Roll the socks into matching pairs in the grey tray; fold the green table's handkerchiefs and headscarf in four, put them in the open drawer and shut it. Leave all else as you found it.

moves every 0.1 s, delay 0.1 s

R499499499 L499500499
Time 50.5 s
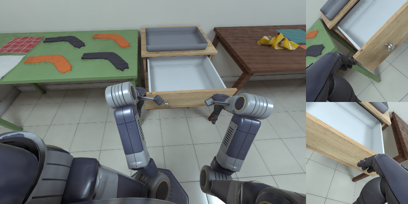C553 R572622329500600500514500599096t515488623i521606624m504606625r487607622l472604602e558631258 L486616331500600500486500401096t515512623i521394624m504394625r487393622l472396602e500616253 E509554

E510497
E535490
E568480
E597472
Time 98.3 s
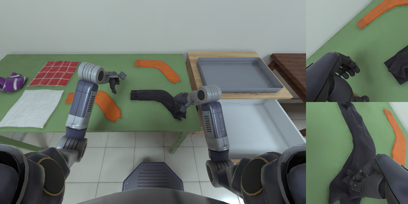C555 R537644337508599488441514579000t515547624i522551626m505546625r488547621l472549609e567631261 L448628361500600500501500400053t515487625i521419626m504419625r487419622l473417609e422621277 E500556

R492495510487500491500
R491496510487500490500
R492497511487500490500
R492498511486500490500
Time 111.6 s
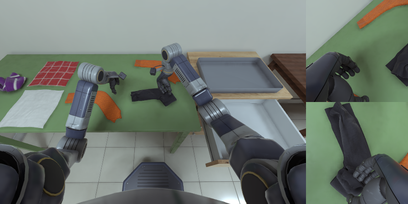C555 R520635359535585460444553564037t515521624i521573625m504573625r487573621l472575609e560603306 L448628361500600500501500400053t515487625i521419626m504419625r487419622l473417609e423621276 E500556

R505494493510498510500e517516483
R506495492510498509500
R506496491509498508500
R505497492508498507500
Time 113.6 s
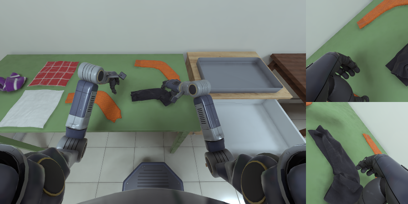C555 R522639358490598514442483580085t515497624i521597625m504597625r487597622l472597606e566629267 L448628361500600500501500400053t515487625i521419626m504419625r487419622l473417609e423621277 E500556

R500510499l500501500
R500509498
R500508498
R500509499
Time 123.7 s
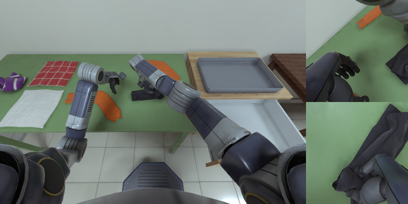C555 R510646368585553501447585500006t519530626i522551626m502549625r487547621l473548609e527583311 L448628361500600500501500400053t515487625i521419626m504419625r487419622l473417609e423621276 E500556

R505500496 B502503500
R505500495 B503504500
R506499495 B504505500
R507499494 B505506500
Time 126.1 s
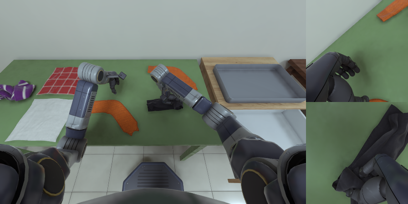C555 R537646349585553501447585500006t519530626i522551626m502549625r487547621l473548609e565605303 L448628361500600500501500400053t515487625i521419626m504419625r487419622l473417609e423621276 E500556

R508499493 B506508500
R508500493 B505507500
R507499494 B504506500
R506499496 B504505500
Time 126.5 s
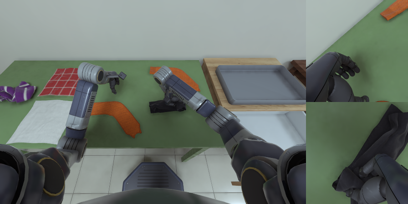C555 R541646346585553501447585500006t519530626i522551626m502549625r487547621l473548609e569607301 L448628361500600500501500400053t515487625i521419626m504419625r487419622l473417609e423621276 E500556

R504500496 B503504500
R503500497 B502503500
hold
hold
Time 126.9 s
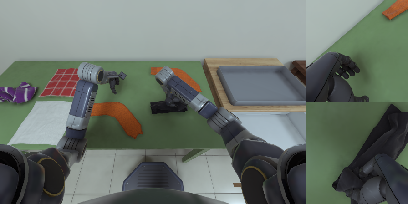C555 R542646345585553501447585500006t519530626i522551626m502549625r487547621l473548609e570608300 L448628361500600500501500400053t515487625i521419626m504419625r487419622l473417609e423621276 E500556

hold
hold
hold
R499497499t500539483i497480490m503492496r500501501l499502500
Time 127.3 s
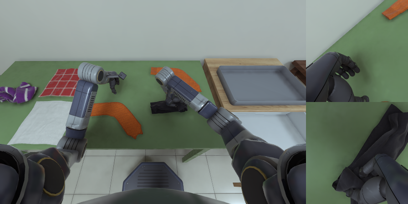C555 R542646345585553501447585500006t519530626i522551626m502549625r487547621l473548609e570608300 L448628361500600500501500400053t515487625i521419626m504419625r487419622l473417609e422621276 E500556

R497495499t498525491i498493496m502501499r500509501l499507501
R497494499500500501500t496504497i499511500m500516501r500515501l498519501
R497495499t496492499i500517500m500518500r500521500l500520500
R497495499500499501500t496488499i500517499m501514499r501516500
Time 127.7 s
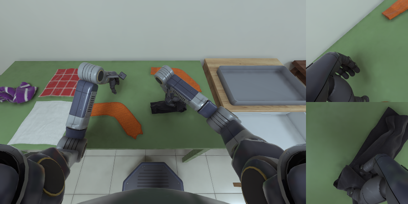C555 R541644345584554501446584499012t517532624i521559626m503559625r487558622l471561610e569607301 L448628361500600500501500400053t515487625i521419626m504419625r487419622l473417609e423621276 E500556

R496495499500499502500t497488500i500514498m501512499r501510499l501507499
R496494499t499496500i500505499m500506500l501505500
R497494499500500502500i500499500m500503501
R497495499500499502500
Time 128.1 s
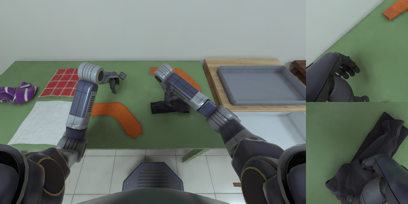C555 R539642345583556502444583499038t514520624i521574625m504572625r488572621l472573610e569607301 L448628361500600500501500400053t515487625i521419626m504419625r487419622l473417609e423621276 E500556

R496495499500499502500t501501500
R495495499500500502500
R496495499500500503500
R497494499500499505500
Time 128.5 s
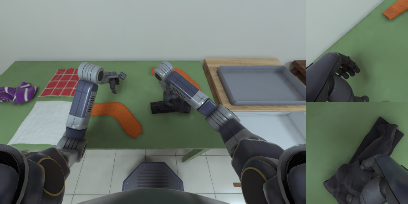C555 R537640345581558502442581498035t515522624i521571625m504572625r488572621l473574610e568606302 L448628361500600500501500400053t515487625i521419626m504419625r487419622l473417609e423621276 E500556

R499492499500499508500
R499490499500499511500
R500489499500499513500
R501489499499499514500e513499496
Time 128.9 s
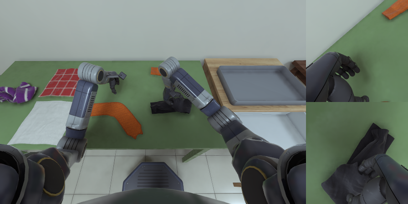C555 R535637345572569503431572497035t515522624i521571625m504572625r488572621l473574610e570607301 L448628361500600500501500400053t515487625i521419626m504419625r487419622l473417609e423621276 E500556

R501490499499498515500e518496497
R502491499500498516500e519496496
R503492499499499516500e519498493
R504493499499499516500e519498492
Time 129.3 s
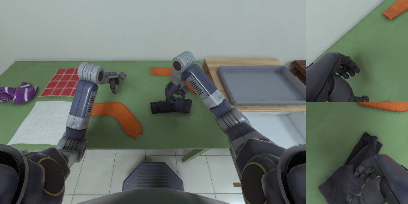C555 R535633345554584504416554494035t515522624i521571625m504572625r488572621l473574610e577606299 L448628361500600500501500400053t515487625i521419626m504419625r487419622l473417609e423621276 E500556

R505494499499499517500e518499491
R505495499499499516500e514503489
R506496499499499516500
R506497499498499515500
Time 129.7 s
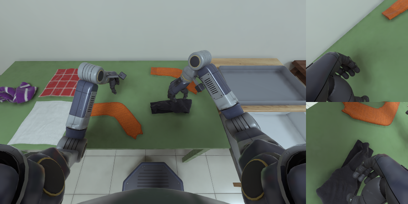C555 R536631345531595503405531492035t515522624i521571625m504572625r488572621l473574610e585607294 L448628361500600500501500400053t515487625i521419626m504419625r487419622l473417609e422621276 E500556

R506497500498500513500
R506498499499500511500
R506499499500499509500
R504500499500499505500
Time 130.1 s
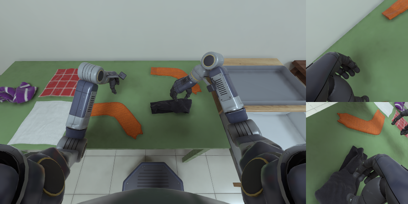C555 R538630345511599501401512491035t515522624i521571625m504572625r488572621l473574610e587610289 L448628361500600500501500400053t515487625i521419626m504419625r487419622l473417609e422621276 E500556

hold
hold
hold
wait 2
R500504497500500499500t500496500i500504500m500504500r500504500l500504500
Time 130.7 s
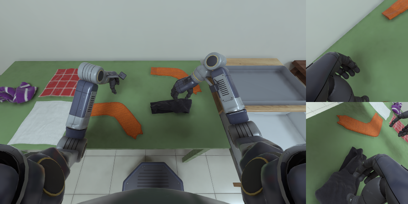C555 R539630345509600501401509490035t515522624i521571625m504572625r488572621l473574610e587611288 L448628361500600500501500400053t515487625i521419626m504419625r487419622l473417609e422621276 E500556

R501508494500500498500t500494500i500507500m500506500r500507500l500507500
R501512493500499497500
R501514494501499496500
R501515495501499496500
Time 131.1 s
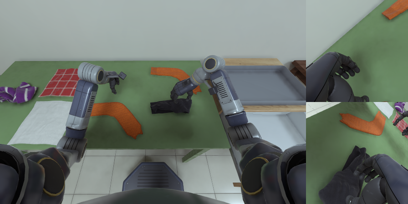C555 R539634343512599501401512489045t515517624i521577625m504577625r488578621l472580610e587612286 L448628361500600500501500400053t515487625i521419626m504419625r487419622l473417609e422621276 E500556

R501516497
R501516498500500498500
R501515499
R500514499500500499500
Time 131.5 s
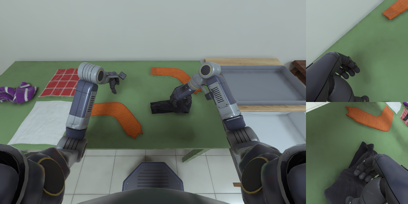C555 R540641342516599502402516488047t515516624i521578625m504578625r488579621l472581610e586615284 L448628361500600500501500400053t515487625i521419626m504419625r487419622l473417609e422621276 E500556

R500511499
R500505499
R500501499
R500500499
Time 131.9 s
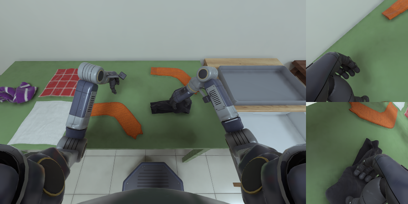C555 R540646342517599502402517488047t515516624i521578625m504578625r488579621l472581610e585616282 L448628361500600500501500400053t515487625i521419626m504419625r487419622l473417609e422621276 E500556

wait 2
Rt500505500i500496500m500496500r500496500l500498500
Ri500495500m500495500r500495500l500497500
Rt500505500m500495500
R501500499t500504500i500495500m500495500r500495500l500497500
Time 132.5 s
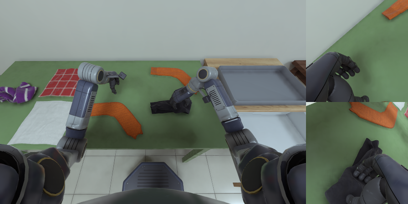C555 R540646342517599502402517488040t515520624i521574625m504574625r488575621l472578610e585616282 L448628361500600500501500400053t515487625i521419626m504419625r487419622l473417609e422621276 E500556

Ri500496500m500495500r500495500l500497500
Rt500503500i500496500m500495500r500495500
Rt500503500i500496500m500494500r500495500l500497500
Rt500504500i500496500m500494500r500495500l500497500
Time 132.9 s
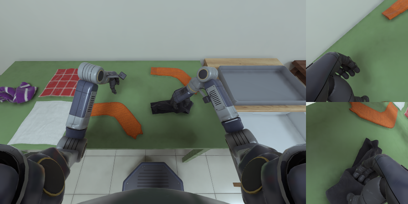C555 R540646342517599502402517488031t515523624i521569625m504569626r488569621l472575610e585616282 L448628361500600500501500400053t515487625i521419626m504419625r487419622l473417609e422621276 E500556

Ri500496500m500494500r500495500l500496500
Rt500504500i500495500m500494500r500495500l500496500
Rt500504500i500495500m500494499r500495500l500496500
Rt500504500i500495500m500494499r500495500l500495500
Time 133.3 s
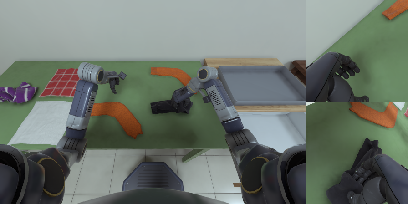C555 R540646342517599502402517488021t515527624i521564625m504561626r488563621l472570610e585616282 L448628361500600500501500400053t515487625i521419626m504419625r487419622l473417609e422621276 E500556

Rt500505500i500495500m500494500r500495500l500495500
Rt500505500i500495500m500495500r500495500l500494500
Rt500505500i500495500m500495500r500495500l500494499
Rt500505500i500494500m500494500r500495500l500494499
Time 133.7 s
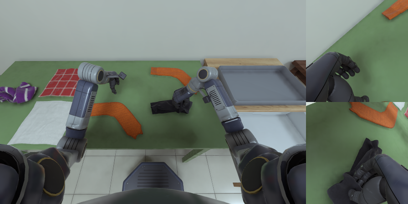C555 R540646342517599502402517488010t515531625i521558626m504555626r488556622l472564610e585616282 L448628361500600500501500400053t515487625i521419626m504419625r487419622l473417609e422621276 E500556

Rt500506500i500494500m500494500r500495500l501494500
Rt500507499i500493499m500494499r500495500
Rt500508499i500493499m500494499r500495500l500495500
Rt501504499i500493498r500496500l500495500
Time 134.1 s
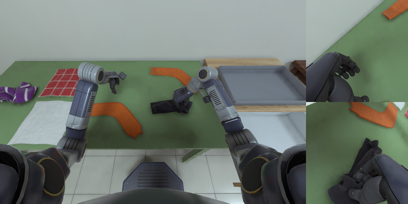C555 R540646342517599502402517488005t514532626i521553626m504551627r488550622l473557609e585616282 L448628361500600500501500400053t515487625i521419626m504419625r487419622l473417609e422621276 E500556

Rt502518495i499491497m501494497l500492500
Rt504531488i498485494m501490495
Rt505541481i498481491m501488493
hold
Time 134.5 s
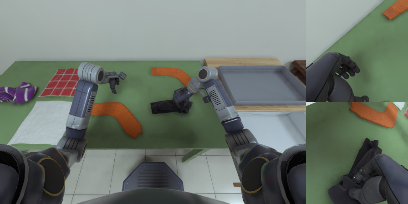C555 R540646342517599502402517488002t514533625i520551626m503551627r488547622l472549610e585616282 L448628361500600500501500400053t515487625i521419626m504419625r487419622l473417609e422621276 E500556

Ri499480491m503487493
R501500500
hold
R501499499
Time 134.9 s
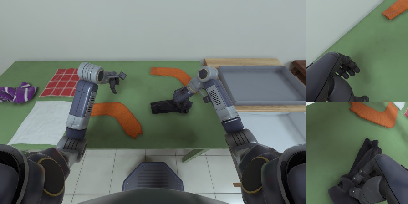C555 R540646342517599502402517488001t514534625i521550626m501550627r488547622l472549609e585616282 L448628361500600500501500400053t515487625i521419626m504419625r487419622l473417609e422621276 E500556

R501500499
R502500499
hold
hold
R501500499
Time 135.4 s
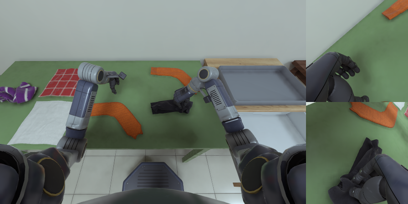C555 R541646342517599502402517488001t514534625i521550626m501550627r488547622l472549609e585616282 L448628361500600500501500400053t515487625i521419626m504419625r487419622l473417609e422621276 E500556

hold
R501500499
R501500500
R502500500
R501500499
hold
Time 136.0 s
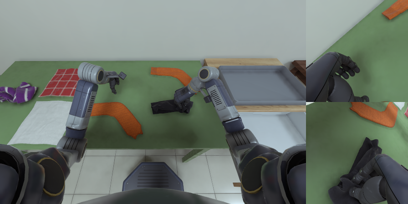C555 R542646343517599502402517488001t514534625i521550626m501550627r488547622l472549609e585616282 L448628361500600500501500400053t515487625i521419626m504419625r487419622l473417609e422621276 E500556

hold
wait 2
R499495499501500496500
R499491499501500493500
R498488499501500491500
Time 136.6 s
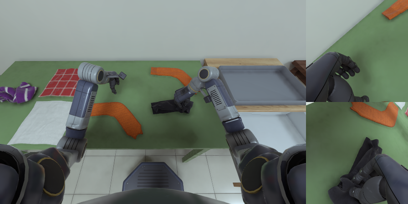C555 R541646342519598503403520489001t514534625i521550626m501550627r488547622l472549609e585616282 L448628361500600500501500400053t515487625i521419626m504419625r487419622l473417609e422621276 E500556

R497487499501500489500
R496489499501500487500
R496491499502500485500e499487517
R495492499502500484500e497486519
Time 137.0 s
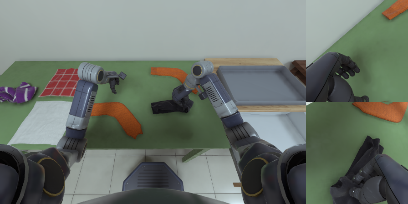C555 R541641342535593504407536489001t514534625i521550626m501550627r488547622l472549609e585612288 L448628361500600500501500400053t515487625i521419626m504419625r487419622l473417609e422621276 E500556

R494493499502500483500e494486520
R493495498502500484500e494483520
R493496498502500485500e496480520
R495498499501500486500e496480520
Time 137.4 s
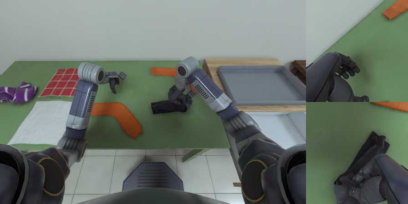C555 R539637342558581507419558491000t514534625i521550625m501550627r488547622l472549609e583605296 L448628361500600500501500400053t515487625i521419626m504419625r487419622l473417609e423621276 E500556

R496500499501500489500e496482517
R498500499501500494500e498489509
hold
R500499499
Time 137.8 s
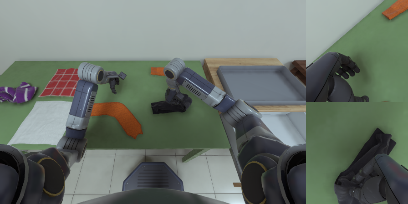C555 R538637342570571509430571492000t514534625i521550625m501550627r488547622l472549609e582598303 L448628361500600500501500400053t515487625i521419626m504419625r487419622l473417609e423621276 E500556

hold
hold
R501503499500500498500
R501506499500500496500e500494504
R501507499501500494500e499491507
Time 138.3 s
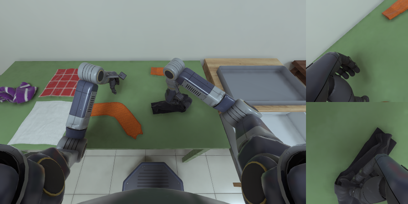C555 R538637342571570508431572492000t514534625i521550625m501550627r488547622l472549609e582598303 L448628361500600500501500400053t515487625i521419626m504419625r487419622l473417609e423621276 E500556

R500508499501500494500e497492507
R499508499501500494500
R498508498501500494500
R495508498501500495500
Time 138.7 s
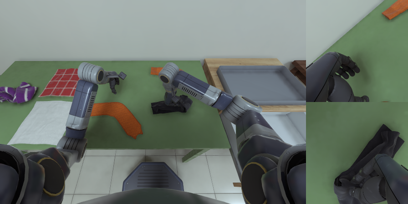C555 R538640342577563509438578493000t514535625i521550625m501550627r488547622l472549609e581595306 L448628361500600500501500400053t515487625i521419626m504419625r487419622l473417609e423621276 E500556

R493508498501500496500
R492507498500500496500
R492506498500500497500
R492505499500500498500
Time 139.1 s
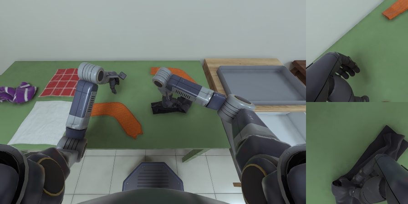C555 R536644342582557509443582493000t514535625i521550625m501550627r488547622l472549609e576596307 L448628361500600500501500400053t515487625i521419626m504419625r487419622l473417609e423621276 E500556

R493504499
R494503498501500499500
R495502498
R497501499
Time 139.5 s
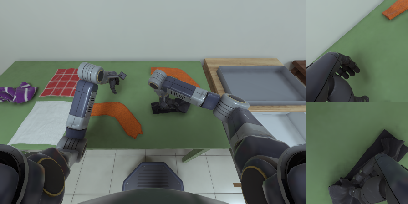C555 R533646342583555510445584494000t514535625i521550625m501550627r488547622l472549609e572596308 L448628361500600500501500400053t515487625i521419626m504419625r487419622l473417609e423621276 E500556

hold
hold
hold
hold
R499496499500500501500l500501500
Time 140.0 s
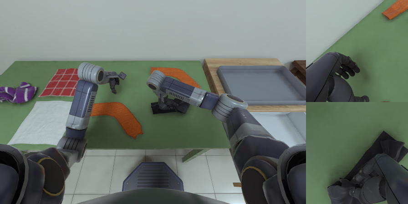C555 R532646342583555510446584494000t514535625i521550625m501550627r488547622l472549609e571596308 L448628361500600500501500400053t515487625i521419626m504419625r487419622l473417609e423621276 E500556

R498493499499500503500t504528488i499490495m503494496r499504500l499505501
R497493499499500504500t502507496i500507500m502508498r499514501l498512501
R498494499500500504500t501492499i499516500m501514499r499519500l499517500
R498495499500500504500t500488500i499516500m501515499r500514500l501516499
